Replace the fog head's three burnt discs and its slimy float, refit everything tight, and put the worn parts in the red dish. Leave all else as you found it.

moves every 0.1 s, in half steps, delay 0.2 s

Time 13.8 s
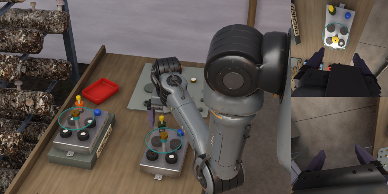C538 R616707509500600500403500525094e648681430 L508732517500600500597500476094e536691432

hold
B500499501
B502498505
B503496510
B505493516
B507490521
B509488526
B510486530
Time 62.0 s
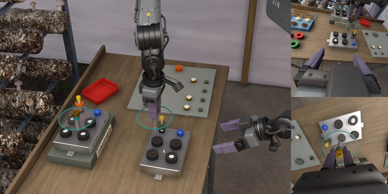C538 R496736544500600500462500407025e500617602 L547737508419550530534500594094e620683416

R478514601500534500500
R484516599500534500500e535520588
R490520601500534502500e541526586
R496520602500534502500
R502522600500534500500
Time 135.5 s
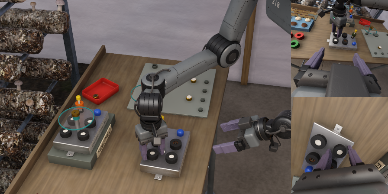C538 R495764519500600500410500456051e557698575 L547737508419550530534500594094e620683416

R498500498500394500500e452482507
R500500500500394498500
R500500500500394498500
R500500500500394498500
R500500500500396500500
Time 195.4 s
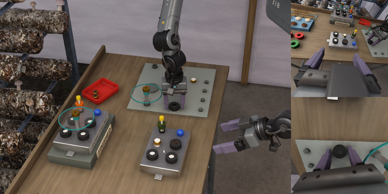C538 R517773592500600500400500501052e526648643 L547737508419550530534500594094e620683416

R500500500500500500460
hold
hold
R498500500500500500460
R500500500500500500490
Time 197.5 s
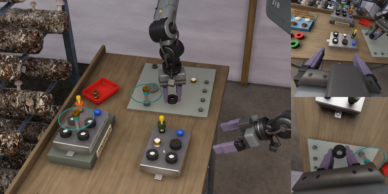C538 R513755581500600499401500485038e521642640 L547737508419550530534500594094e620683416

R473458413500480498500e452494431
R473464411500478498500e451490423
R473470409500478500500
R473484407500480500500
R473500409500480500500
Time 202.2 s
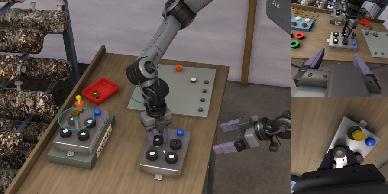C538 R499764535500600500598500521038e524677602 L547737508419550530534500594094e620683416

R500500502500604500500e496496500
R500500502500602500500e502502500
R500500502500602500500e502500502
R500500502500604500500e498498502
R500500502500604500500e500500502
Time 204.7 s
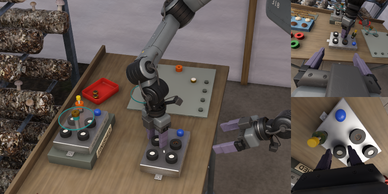C538 R499764535500600500580500440051e519673602 L547737508419550530534500594094e620683416

R500500500500392500500
R500500500500392500500
R500500500500392500500e480472493
R500500500500392500500
R500498500500392500500
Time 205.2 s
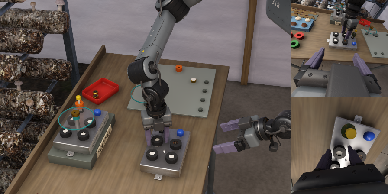C538 R499765535500600500592500538051e515666601 L547737508419550530534500594094e620683416

R500500500500392500500
R500500498500390500500
R500500500500390500500
R500498500500392500500
R500500500500392500500e481470487
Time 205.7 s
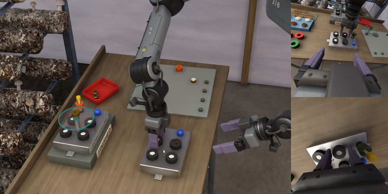C538 R499764535500600500514500599051e510660599 L547737508419550530534500594094e620683416

R500500498500392500500
R500500500500398500500
R500500500500438500500
R500500500500478500500
hold
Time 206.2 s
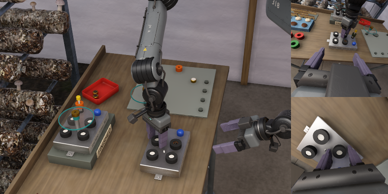C538 R499764535500600500427500568051e506653596 L547737508419550530534500594094e620683416

R500498500500500500460
R500500500500502500460
R500500500500502500460
hold
hold
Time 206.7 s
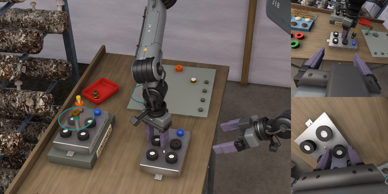C538 R499764535500600500425500566050e506653596 L547737508419550530534500594094e620683416

R500500500500500500460
hold
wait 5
R500500500500544500500
R500500500500590500500
R498500500500606500500
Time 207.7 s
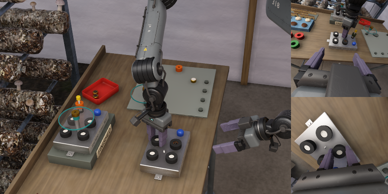C538 R499764535500600500434500575038e507654597 L547737508419550530534500594094e620683416

R498500500500606500500
R498500500500606500500
R498500502500606500500e513520509
R498500502500606500500
R498500502500608500500
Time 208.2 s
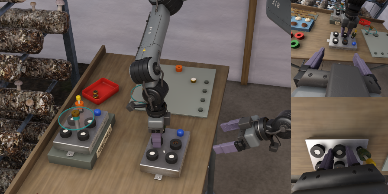C538 R499764535500600500528500596038e511661600 L547737508419550530534500594094e620683416

R498500502500606500500
R498498502500606500500
R500498502500608500500
R500498504500606500500
R500498504500606500500
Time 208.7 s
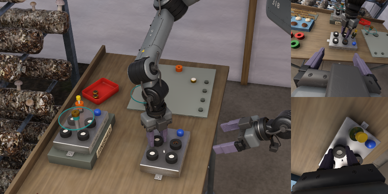C538 R499765535500600500596500527038e516668601 L547737508419550530534500594094e620683416

R500498504500606500500e514516503
R500498504500606500500
R500498504500606500500
R502498504500606500500
R502498504500606500500
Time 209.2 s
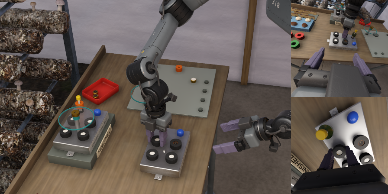C538 R499765535500600500574500433038e520674602 L547737508419550530534500594094e620683416

R502498502500606500500
R502498502500606500500
R502498502500606500500
R502498502500598498512
R502498502500562498500
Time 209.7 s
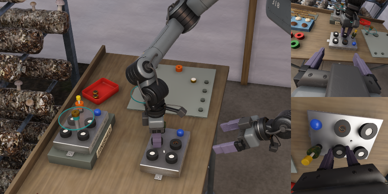C538 R499765535500600500483500402038e527680602 L547737508419550530534500594094e620683416

R502498502500522500500
hold
R500500498500492500500e492492500
R500500498500452500500
R500498500500412500500
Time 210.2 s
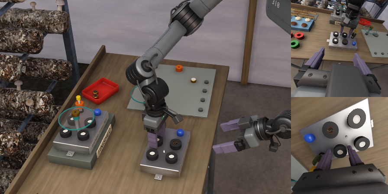C538 R499764535500600500458500409050e528681601 L547737508419550530534500594094e620683416

R502500500500394500500
R500500498500392500500
R500500498500392500500
R500500500500390500500
R500500500500390500500
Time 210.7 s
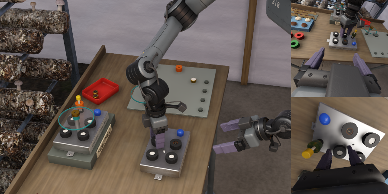C538 R499764535500600500549500413050e523676602 L547737508419550530534500594094e620683416

R500498500500390500500
R500498500500390500500e476472497
R500500500500390500500
R498500500500390500500
R500500500500392500500
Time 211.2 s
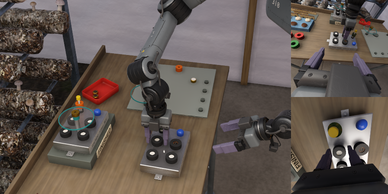C538 R499764535500600500600500499050e517669602 L547737508419550530534500594094e620683416

R500500500500392500500
R500500500500390500500
R500500500500390500500
R500500500500392500500
R500498498500392500500e479470489
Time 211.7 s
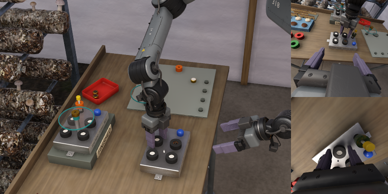C538 R499764535500600500552500586050e512663600 L547737508419550530534500594094e620683416

R500498500500390500500
R500500500500390500500
R502500500500392500500
R500500500500392500500
R498500500500398500500
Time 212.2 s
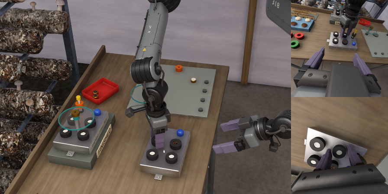C538 R499764535500600500453500588050e508656597 L547737508419550530534500594094e620683416

R500500500500436500500
R502500500500478500500
hold
R500500500500502500460
R500500500500502500460
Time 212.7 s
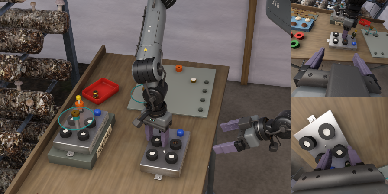C538 R499764535500600500416500555050e506653596 L547737508419550530534500594094e620683416

R500500500500500500460
hold
hold
R498500500500500500460
R500500500500500500490
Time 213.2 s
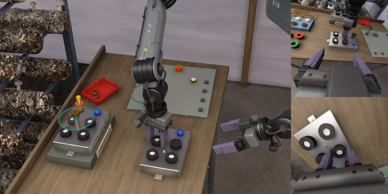C538 R499764535500600500417500555038e506653596 L547737508419550530534500594094e620683416

R500500500500500500490
R500500500500500500490
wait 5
R500500500500546500500
R500500500500592500500e511518511
R498498500500608500500
R498498500500608500500
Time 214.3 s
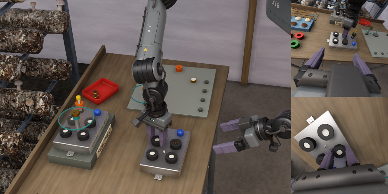C538 R499764535500600500432500573038e507655597 L547737508419550530534500594094e620683416

R498498500500608500500
R498498500500610500500
R498498502500610500500
R498498502500608500500
R498498502500608500500
